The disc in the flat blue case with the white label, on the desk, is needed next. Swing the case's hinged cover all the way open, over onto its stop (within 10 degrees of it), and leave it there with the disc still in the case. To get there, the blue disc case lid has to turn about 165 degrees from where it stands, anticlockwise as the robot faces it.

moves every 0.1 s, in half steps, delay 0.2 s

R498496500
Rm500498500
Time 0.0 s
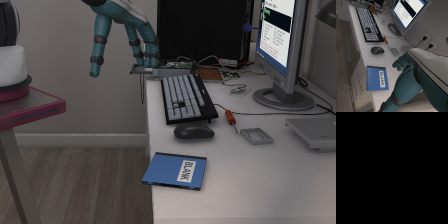C520 R480545437500600500566500575096t515488623i521606624m504606625r487607622e416438474

Ri498500500m500481499r500489501
R496498499i496500500m500456485r500458494
Ri495500500m502446462r502437467
Rm502461457r503451448
Ri498500500m502484470r502480459
Rr501497481
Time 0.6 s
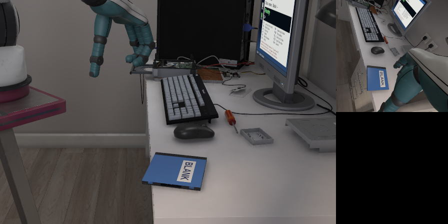C520 R480545437500600500566500575073t515488623i516604624m505547590r489542589e416439474

Rm500499494r500499493
Rt500501500i500499500m500500496r500500495
R502498502500498500500t500512501i500489501
R509502503502496498500t500515501i500487501
R516506502502492498500t500513498i500485494
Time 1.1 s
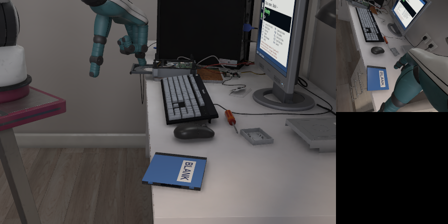C520 R480545437500600500566500575069t515489623i515604624m506544575r490540567e416439474

R523508503502488498500t500511492i500486486
R527508504502486500500t501512484i501488484
R527510504504488499500t501510485i500497492
R527512502504488497500t500504492i500498496
R525512502504488497500t499502499i500498499r500500499
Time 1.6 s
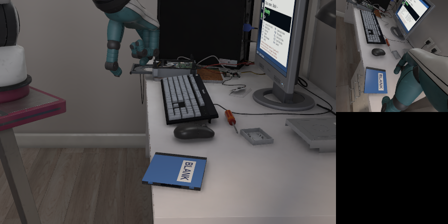C520 R487548438500600502558498581032t517514610i516579609m506544575r490540567e422441469

R525512504504486497500t499506500i501492497m500500497r500500497
R527512504504486497500t500503499i500498500m500500499r500500499
R527514504502488498500t500499499i500502500m500500501r500500501
R525514502502488498500t500497499
R523516503504488497500m500500501
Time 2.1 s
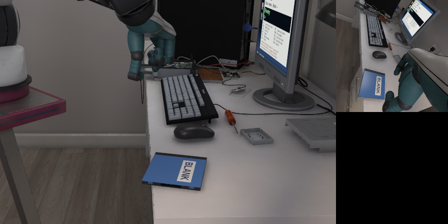C520 R494552439502600505549495587026t516518607i516576608m506544574r490540565e428446464

R522516501504486497500
R523516503502486498500
R525516504502486498500
R521514503502490498500
R514510502502492500500
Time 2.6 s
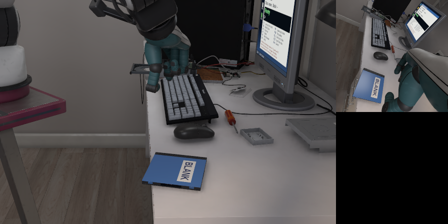C520 R501557440503600508538492592029t516516607i516578608m506544574r490540566e435451458

R506504501502496500500
R502500500
hold
hold
hold
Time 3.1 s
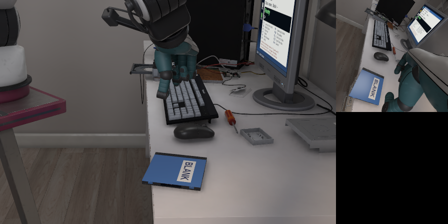C520 R503559440502600509534491593029t516516607i516578608m506544574r490540566e437453457

hold
hold
R494494501
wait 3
Ri504494503m500495501r500496502
Rm500500505r500501507
Ri503494503m499503508r499502508
Ri502507503m499503509r499502508
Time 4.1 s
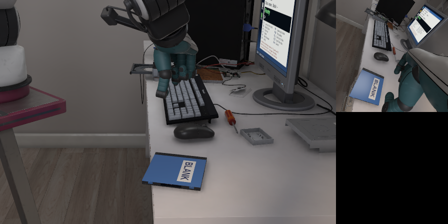C520 R503559440502600509534491593026t516516607i519575610m506541576r490538568e437453457

Ri502512503m499504509r499503508
Ri502513502m500505509r499504508
Ri502513501m500506509r499504508
Ri501513500m500506508r500505508
Ri501513499m500507508r500506508
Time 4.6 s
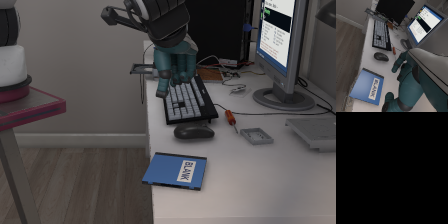C520 R503559440502600509534491593034t516516607i522583614m505547589r489542580e437453457

Ri501513498m500508508r500506508
Ri501513498m500509507r500507507
Ri501513497m500509507r500508507
R498498500i501513496m500510506r500508507
R499508504500498498500i501511496m500510506r499509506
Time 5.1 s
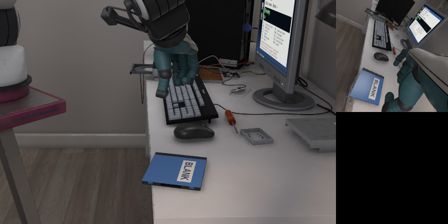C520 R503559440502600509534491593052t516516607i524607612m505560603r488553595e437453457

R500522510500496498500i500508497m500511505r499510506
R500536516502494500500i500506499m500512504r499510505
R503544518502492500500i500505499m500512504r500511505
R503550518502492498500i500504499m500513503r500511504
R503552518502492498500i500505499m500513502r500512503
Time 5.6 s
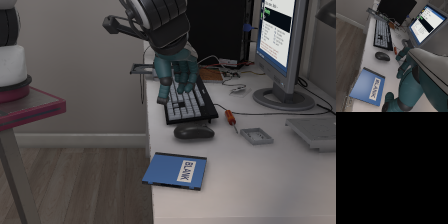C520 R504564442503599510531490594069t516516607i525622608m505578612r487568605e440456455

R500552516502492500500m500513501r499512502
R500554516502492500500i501504499m500514500r499512502
R500554512502492498500i501505498m500514500r499513501
R500554512502492498500i501505498m500514499r499513500
R501552510502492498500i500505497m500512498r499513499
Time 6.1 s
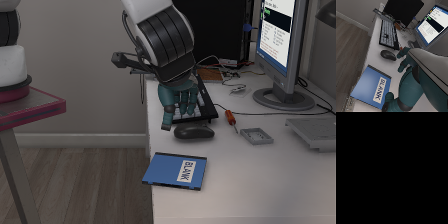C520 R505579447503599512524488596083t516516607i525630606m505600615r487587610e446463449

R501554510502494498500i500505497m500510499r499512499
R499554508502494500500i500505497m500507500r499509499
R499552508502492500500i500504497m500505500r500507500
R499550506502492498500i501504496m500505500r500506500
R499546504502494498500i501504496m500505500r500505500
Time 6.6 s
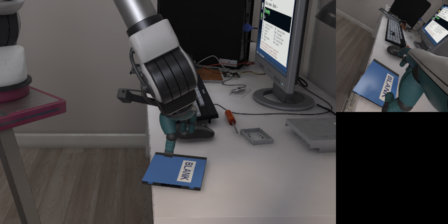C520 R505594449503599514518486597096t516516607i526639601m505617614r485606609e452473444

R498540502500494498500m500505500r500505500
R498534502m500504500r500504500
R498526502500496500500m500504500r500504500
R498522502502496500500m500504500r499504500
R498516500m500504500r499504500
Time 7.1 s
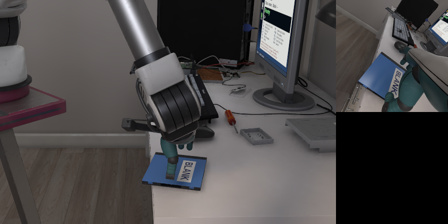C520 R506604450503599514513485598096t516516607i527643597m505624614r485614609e456479441

R498512500m500505499r500504500
R498508500m500505499r500504500
R498504500500498500500m500505499r500504500
Rm500504499r500504499
Rm500504499r500505499
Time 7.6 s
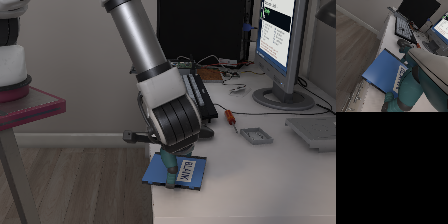C520 R506609450503599515511484598096t516516607i527643597m505633613r484622609e458484439

Rm500505498r499505499
Rm500504498r499504499
R498498500m500504498r499505498
R498502502m500504498r500505498
R498506502m500504498r500505498
R498508502m500504498r500505497
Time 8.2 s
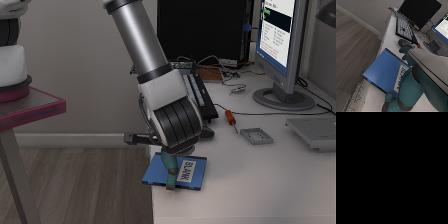C520 R506610451502599515510485598096t516516607i527643597m505642610r483632606e458484439

R498508500m500504498r500505497
R498510500m500503498r500505497
R496510501m500504497r499504497
R496510501m500504497r499504496
R498496500r499504496
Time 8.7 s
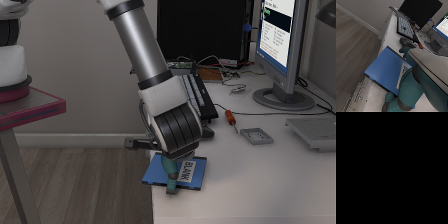C520 R506613451502599515510484598096t516516607i527643597m505648606r483641602e459486438

R498496500m500503497
hold
hold
hold
hold
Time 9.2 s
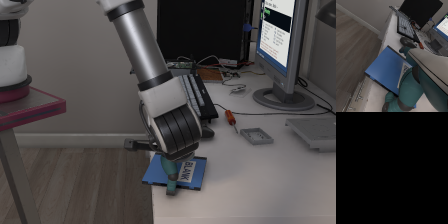C520 R506613451502599515510485598096t515516607i527643597m505653602r482645597e459486438

R499498508492500501500
R500498516484500502500
R501500518480500503500
R500500512480500503500
R499500508486500502500
hold
R498496498m499500501
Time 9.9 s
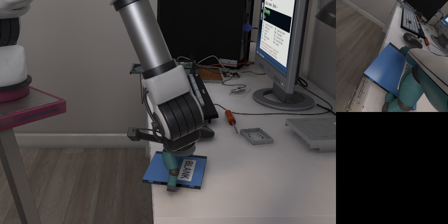C520 R506614453500600503511497599096t516516607i527643597m505653602r482645597e461482444

Rm499498503
Rm499491510
Rm500488512
Rm500489511
hold
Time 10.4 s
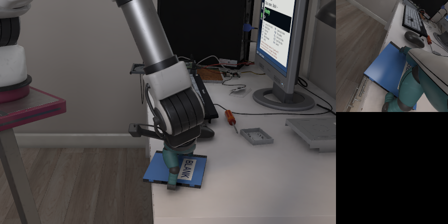C520 R506613454500600501510499599096t516516607i527643597m504653603r482645597e462481445

hold
Rt500501500
hold
hold
Rm500492508
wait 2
R498500500
R498500502
R499500504494500501500
R499498504
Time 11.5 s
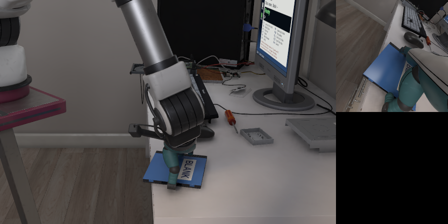C520 R506613454500600502510498599096t516516607i527643597m504651605r482645597e461481445

R499498504492500501500
R499498504492500501500
R499496506490500501500
R499496506490500503500
R497496507488500504500
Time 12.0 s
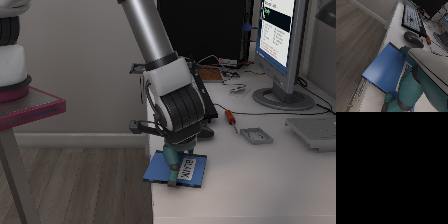C520 R506612455500600499510501599096t516515607i527643597m505650606r482645597e462479447

R497494505486502502500
R499492504484502502500
R499488506481500505500
R499484506477500506500
R499480508473500506500
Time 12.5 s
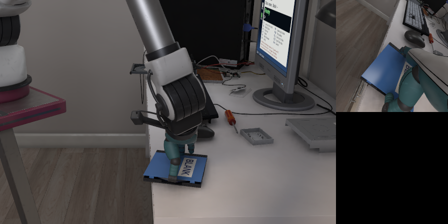C520 R507610456499600492511508599096t516516607i527643597m505650607r482645597e462475453

R497478509469500507500
R498476510465500507500
R500472512461500508500
R500470514457500509500
R501470518455500509500
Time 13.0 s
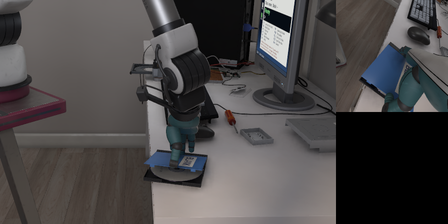C520 R507605457494595470510531595096t516515607i527643597m504649607r482645598e464466470

R501472518455500509500
R501474520455500509500
R501476522455500511500
R502478524453500511500
R502480526453500509500
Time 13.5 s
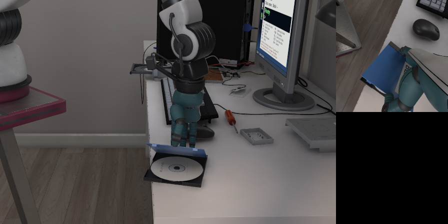C520 R507597460490581443507558581096t516516607i527643597m505649607r482645598e466461492

R502484528451500509500e522538659
R502486528451500511500e520552661
R502490528451500511500e518566661
R502492526449502512500e515576653
R502496528447502510500e511588652
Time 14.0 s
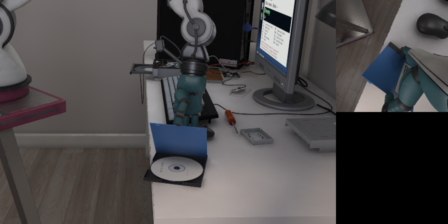C520 R509590466486558420503581558096t516516607i527643597m505647609r482645598e468464523

R502498530447500510500e506600649
R501498530449500512500e501606639
R503500532449500512500
R503502532451500509500m500502498
R503504534453500509500
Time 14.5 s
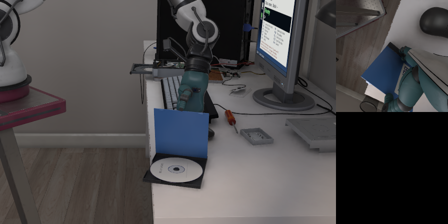C520 R510586474482522404496597523096t516515608i527643597m504641615r482645598e468484559

R503506534455500509500
R503508532457500509500
R503510532457500509500
R501506532459500508500
R502486530472500504500
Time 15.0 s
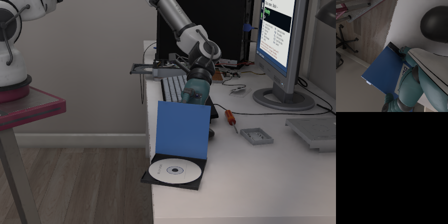C520 R512586482482488402490599490096t515515608i527643597m505640615r482645598e466504576

R502460528490500501500
R502438528506500499500e478450503
R502432528516500496500m500499501e477426495
R501454518514500496500
hold
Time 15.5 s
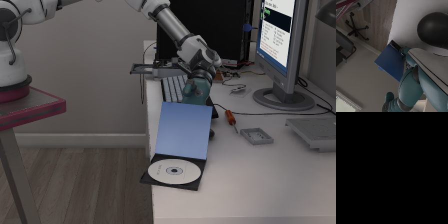C520 R513578490483473405487596475096t516517607i527643597m505643612r482644598e460508583

R498498500m500499501
R498496500500500500500
R501480510508500499500
R505462521518500495500
R506460529523502494500
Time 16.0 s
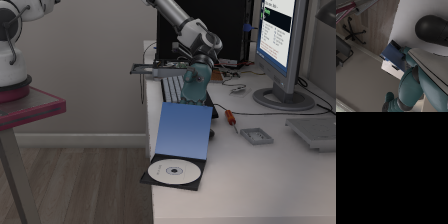C520 R513574492483478404488597480096t516517607i527643597m505642614r482644598e459503581

R507476531527502494500
R504496528529500494500
R501510522529500494500
R500520514529500494500
R499524506529500494500
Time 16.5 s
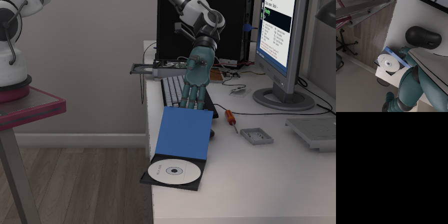C520 R515570499482501402493600503096t516517607i527643597m505642614r482644598e457486574

R498524500529500494500
R497518496529500494500
R497512494527500494500
R497506494525500494500
R496504499520500497500e504478471
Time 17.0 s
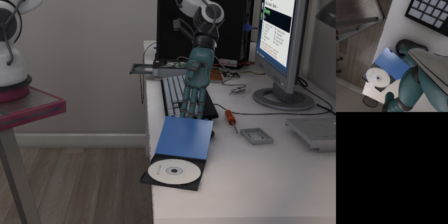C520 R516577500482524405497597525096t516517607i527643597m505642614r482644598e458478565

R498500500514500498500e501488482
R499500504e501496492
hold
hold
hold
